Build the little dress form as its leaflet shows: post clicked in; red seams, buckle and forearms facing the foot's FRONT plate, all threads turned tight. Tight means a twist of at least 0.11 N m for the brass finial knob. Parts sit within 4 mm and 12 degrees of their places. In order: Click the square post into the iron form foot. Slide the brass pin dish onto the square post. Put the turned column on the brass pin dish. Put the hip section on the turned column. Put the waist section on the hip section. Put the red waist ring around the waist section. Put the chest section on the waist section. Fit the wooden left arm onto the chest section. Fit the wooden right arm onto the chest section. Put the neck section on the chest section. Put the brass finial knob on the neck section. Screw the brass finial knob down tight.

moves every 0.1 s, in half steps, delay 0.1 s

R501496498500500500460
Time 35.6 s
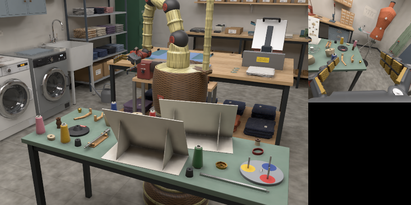C521 R432628777432524431428464559132e492510807

R496492488501496498460
R488486474500488496460
R474476454501480491500
R462466435501472487500
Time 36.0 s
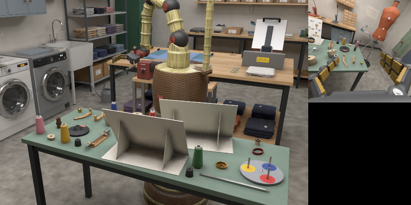C521 R430626774437525427423466554132e490508805

R455462423500468484460
R455462421500466484460
R459462421500466484460
R462462420499466486460
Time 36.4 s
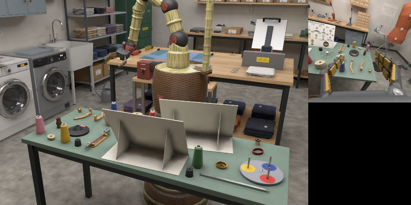C521 R419619757460533414409476533102e481501792

R466462418502468485460
R469464413505468484460
R472464408508468486460
R474468404511468486464
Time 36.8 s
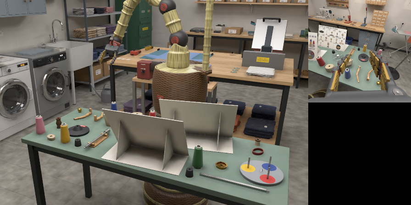C521 R411612738487539409401487509066e472497778

R478470402511470486500
R482472400511470486500
R487474398513470487500
R490476398512470488500
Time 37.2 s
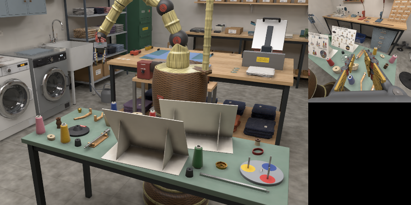C521 R406606716514547413401499484034e466495762

R497480397513472489500
R501480395516476493500
R505482395518478497500
R511484397518478497500
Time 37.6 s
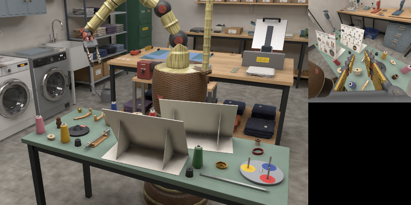C521 R404602692535556424407510464034e461496746

R514486396518478497500
R517490396518478497500
R521490396518478497500
R528492397518478497500
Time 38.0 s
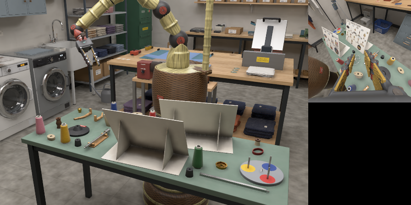C521 R407600669548565441415518451034e460497730

R531494399516478500500
R537496401516482505500
R542496401516484508500
R543496402515484509500
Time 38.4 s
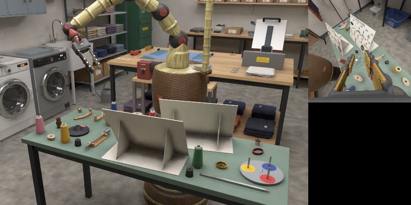C521 R413600646556572459423525441034e461500713

R547502404514484508500
R548504405514484508500
R552504407515486509500
R557504411516486508500
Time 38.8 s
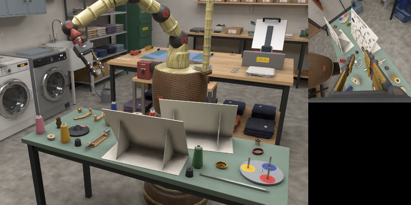C521 R423601625555580475430528435034e465502698

R560504413514486508500
R564508415510486511500
R566510419508488514500
R568508420505490515500
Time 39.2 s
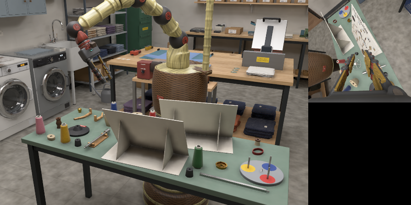C521 R436603605551585490435531430034e472507683

R570510423505490515500
R571512426505490515500
R573514430506490513500
R575514431506490513500
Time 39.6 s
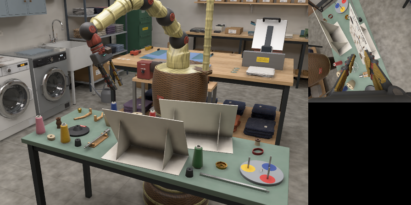C521 R452606587542591498437527427034e482509671

R580516434505490515500
R581514437505490515500
R585516442503490514500
R586518444499492513500
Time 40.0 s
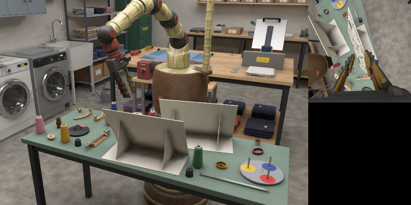C521 R470611572531595506441525423034e493514660

R587518445494492513500
R588518448494492513500
R590520452494494513500
R591522455494494513500
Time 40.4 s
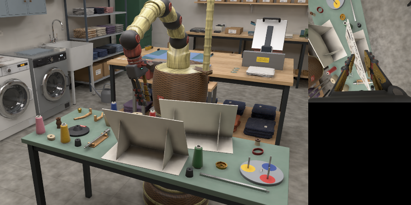C521 R489616559521598506444517419034e506517653

R593522456494492513500
R593522459494492513500
R595522464494494513500
R597524468496494514500
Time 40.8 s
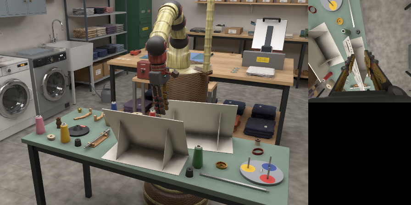C521 R510621548511599504447509416034e519521647

R596524470493494512500
R598524471489494510500
R599526476489494507500
R600526479489494507500
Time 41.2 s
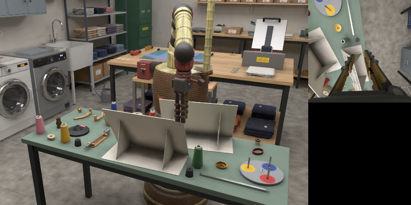C521 R532628541502600499450500413034e533525643

R599526481489496507500
R602526483487496506500
R603528485487494506500
R602528487487494506500
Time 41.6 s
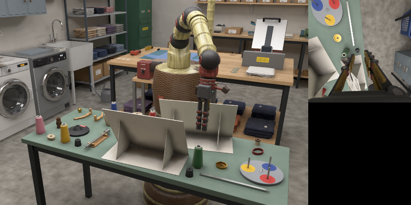C521 R554635536497600491454491412034e546529642

R599530488487494506500
R599534488487494506500
R591546490489496507500
R578562491490496505500
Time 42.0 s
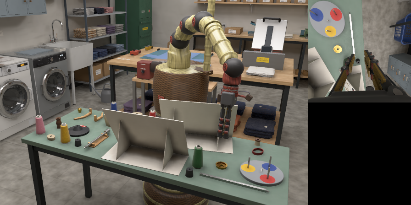C521 R576643532492598482458481411034e559535642

R557582495492496502500
R533596499
R512602503
R502604504
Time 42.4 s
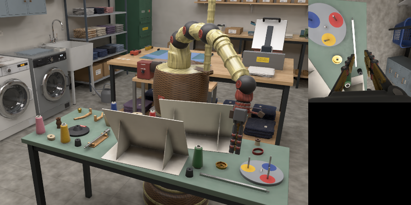C521 R588662530490597479461476411034e567549640

R498600503
R497594505
R497574505
R497548505
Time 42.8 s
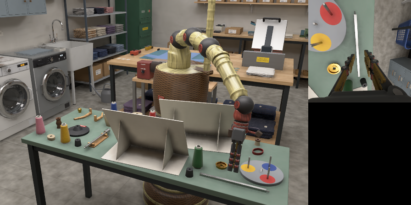C521 R588684530490597479460477411034e569567637

R497522505
hold
hold
hold
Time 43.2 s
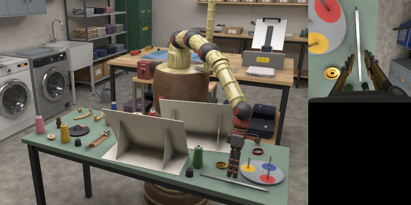C521 R588690530490597478461476411034e568574637

hold
hold
hold
R498492508
R498490511
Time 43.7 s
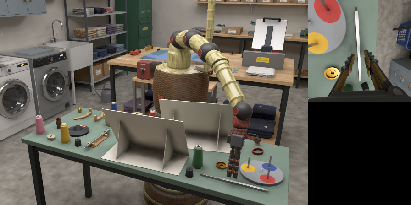C521 R588690530490597478460476411034e568574637

hold
hold
hold
hold
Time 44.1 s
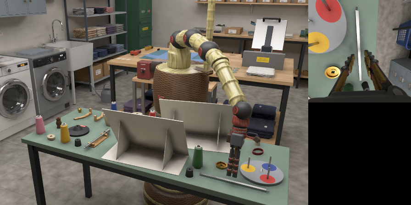C521 R588689531491597478461476411034e568572637

hold
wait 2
R498506503
R496518502
R497530501
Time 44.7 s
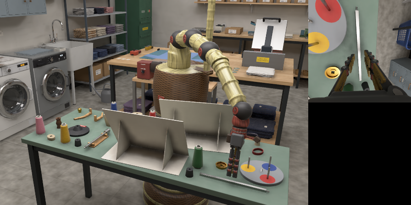C521 R588690531491597478460476411034e568573637

R498530499
R496528502499500502500
R498520503499500502466
R500508504
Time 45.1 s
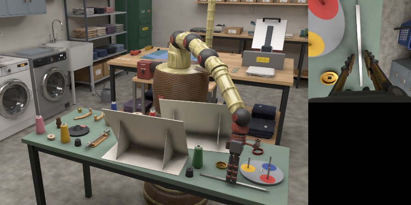C521 R587697530490597479460476411034e568583637

R499510506
hold
hold
hold
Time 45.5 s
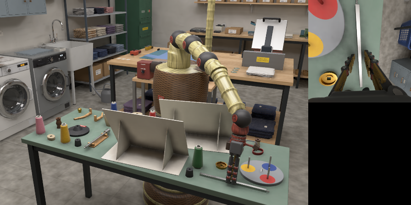C521 R587698530490597479461477411033e568587637

hold
hold
hold
hold
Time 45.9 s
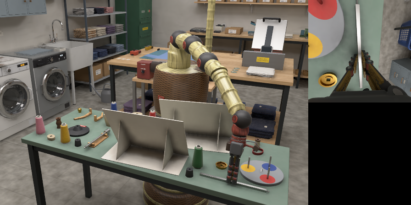C521 R587698529490597479461476411013e568587637

hold
R496480510
R496454510
R499426506
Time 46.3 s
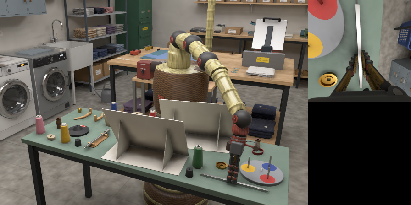C521 R587698530490597478461476411012e568584637

R499406506
R500392507
R500384507
R500380504
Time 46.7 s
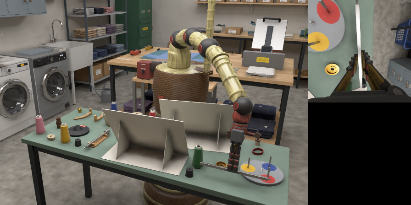C521 R587680530490597478461475411012e568565637

R501382503
R501382503
R500382504
R495380504
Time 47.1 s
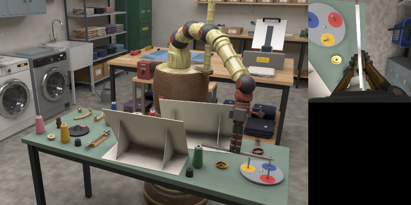C521 R587656530490597478461476411012e567547640

R485384505
R465392511503502495500
R444404515509504489500
R420422519514506485500
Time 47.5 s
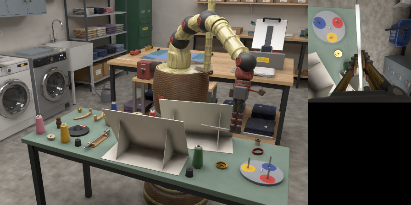C521 R584632531491597478460476411012e564532644

R407440523518506483500
R399452523517506480500
R398456525517506480500
R397460526519506481500
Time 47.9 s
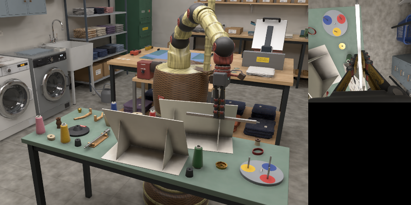C521 R564619534503599489454491412012e550524645

R399462527519504481500
R398464529517504480500
R395466530517506480500
R394466531512508477500
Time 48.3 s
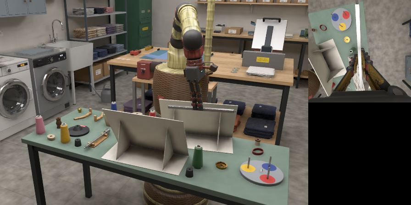C521 R542612539517599501451510413012e534524643

R396470532506510475500
R396470535500510474500
R398472536500512474500
R399478539500512474500
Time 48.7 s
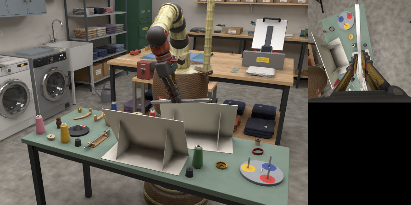C521 R519606545535594504448523418012e517524645

R400482537499512471500
R400484537499512471500
R398486541498512473500
R398488543495512474500
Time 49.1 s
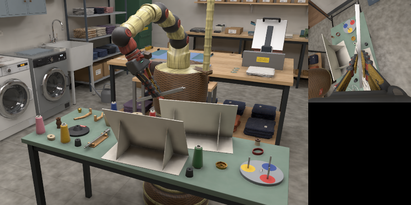C521 R497603552554584499447534422012e499526650

R402490546491514476500
R402494546487518478500
R404498547484522481500
R403500548481522481500
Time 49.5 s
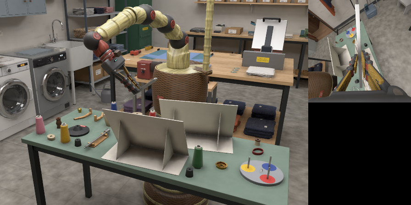C521 R474602561568572487445539426012e483527658

R403502548481522481500
R403506551481522481500
R406510555481522481500
R411514558480522483500
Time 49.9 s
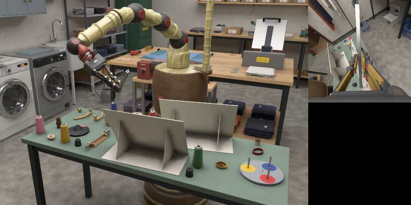C521 R452603571574558466438537430012e469527669

R415516563481524486500
R420516566480528490500
R424518566480530495500
R428520568479530499500
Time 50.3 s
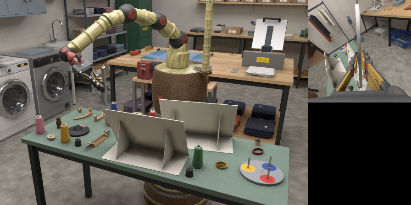C521 R433607584571543444430534437012e458528681

R430526572479530499500
R434530574479532499500
R435532575479532499500
R440532578479530499500
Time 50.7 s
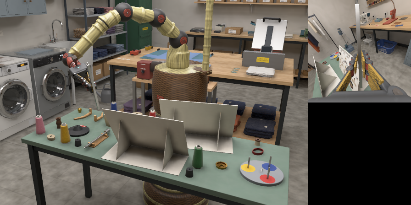C521 R417613600555532423417526451012e452527695

R443534578479530499500
R446536577482532503500
R451538576485534505500
R457538574488536509500
